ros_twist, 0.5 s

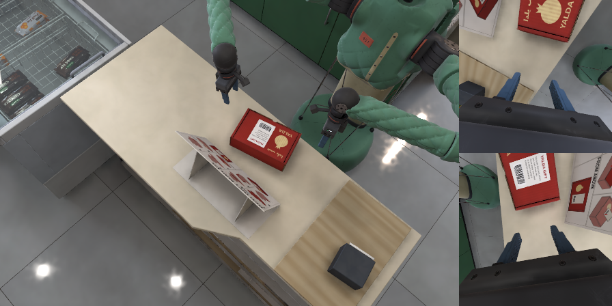R 777 -256 222, -5 17 -99, 97 26 0, 60. L 664 118 212, 17 5 -98, -95 -26 -18, 60. Base. Camera 1446 279 1499, -34 -26 -90, -69 72 5

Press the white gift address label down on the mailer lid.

finished: true
